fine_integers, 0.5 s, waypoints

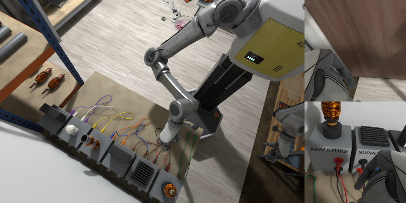R 568 -159 932, 0 41 -91, 92 -35 -16, 13, tips 16 30 122, 18 72 123, 7 47 80, -11 43 71. L 328 330 848, 12 -17 -98, -82 -57 0, 13, tips 16 -30 122, 18 -71 124, 7 -47 80, -11 -43 71. Base. Camera 739 -255 1720, -38 -13 -92, -48 87 8
56769,-15884,93193,-23042,-15410,-3296,1267,1637,3027,12186,1767,7164,12347,686,4664,7997,-1109,4317,7112,32787,33029,84803,26879,-13960,2796,1297,1628,-2987,12210,1766,-7146,12370,698,-4663,7997,-1090,-4326,7129,0,0,0

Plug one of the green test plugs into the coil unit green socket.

55488,-14048,93257,-17117,-20661,-1362,1266,1654,2994,12189,1781,7180,12330,681,4695,7950,-1111,4377,7058,32789,33018,84807,26881,-13958,2807,1341,1645,-2988,12209,1724,-7190,12362,696,-4678,7991,-1090,-4317,7116,15,-6,3
